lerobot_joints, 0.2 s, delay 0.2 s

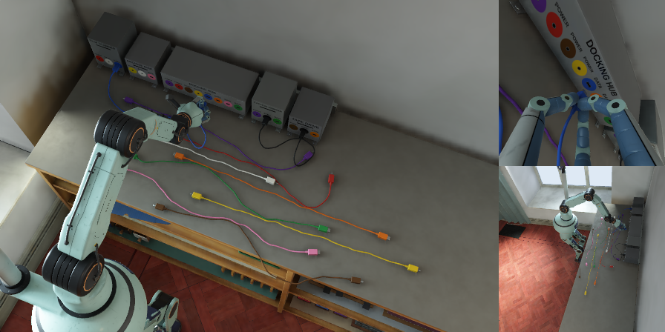R joints 3 46 100 -3 -27 62, 693 -36 883, 81 -2 -59, 28 -87 41, 5, tips 0 -14 145, 1 1 139, -12 10 146. Torso joints 286. Base. Camera -202 -557 2512, 41 15 -90, 36 -93 0
{"j1.pos": 3.3, "j2.pos": 46.5, "j3.pos": 99.6, "j4.pos": -3.4, "j5.pos": -27.2, "j6.pos": 61.8, "grip.pos": 4, "thumb_x.pos": 0.0, "thumb_y.pos": -14.1, "thumb_z.pos": 145.1, "index_x.pos": 1.2, "index_y.pos": 0.9, "index_z.pos": 138.7, "middle_x.pos": -12.4, "middle_y.pos": 10.1, "middle_z.pos": 145.7, "t1.pos": 285.7, "forward.pos": 0.0, "left.pos": 0.0, "turn_left.pos": 0.0}

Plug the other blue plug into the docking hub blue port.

{"j1.pos": 2.9, "j2.pos": 47.2, "j3.pos": 99.0, "j4.pos": -1.2, "j5.pos": -28.5, "j6.pos": 60.7, "grip.pos": 0, "thumb_x.pos": 0.0, "thumb_y.pos": 3.0, "thumb_z.pos": 135.0, "index_x.pos": -7.8, "index_y.pos": -5.1, "index_z.pos": 131.6, "middle_x.pos": 10.6, "middle_y.pos": -6.0, "middle_z.pos": 128.6, "t1.pos": 285.7, "forward.pos": 0.0, "left.pos": 0.1, "turn_left.pos": 0.0}
